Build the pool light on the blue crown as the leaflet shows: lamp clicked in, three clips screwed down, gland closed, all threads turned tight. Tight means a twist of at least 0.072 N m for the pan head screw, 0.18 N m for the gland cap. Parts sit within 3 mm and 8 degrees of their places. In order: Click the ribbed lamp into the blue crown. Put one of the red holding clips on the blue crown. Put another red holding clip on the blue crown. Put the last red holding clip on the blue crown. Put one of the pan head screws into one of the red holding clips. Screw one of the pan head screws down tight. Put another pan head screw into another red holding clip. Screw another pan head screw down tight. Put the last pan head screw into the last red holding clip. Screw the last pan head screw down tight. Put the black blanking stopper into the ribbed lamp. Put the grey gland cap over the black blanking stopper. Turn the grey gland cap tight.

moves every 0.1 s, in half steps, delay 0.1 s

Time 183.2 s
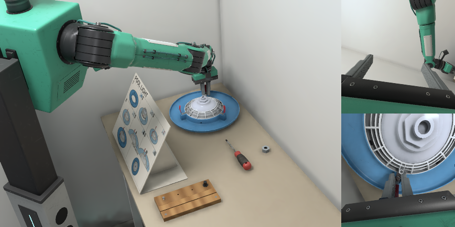C535 R509794688500600500405500469013e495698605 L428699649595473513527596502110e300748597

R496496499500564500500
R494496498501594498500
R494496498501610498500
R493496500500606500500e492504504
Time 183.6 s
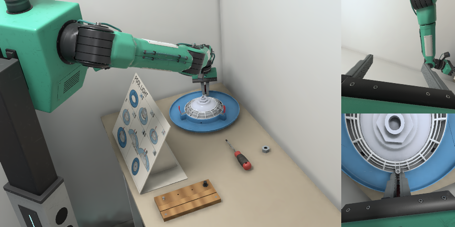C535 R509794688500600500401500511008e494699604 L428699649595473513527596502110e300748597

R496496499502566501500
R496496499502526501500
hold
hold
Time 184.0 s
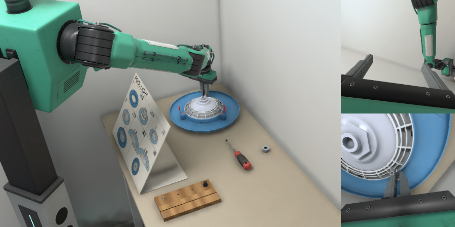C535 R508794688500600501419500558008e494700603 L428699649595473513527596502110e300748597

hold
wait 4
R498494499500490500505
R498494499500474500500
R500496497498438499500
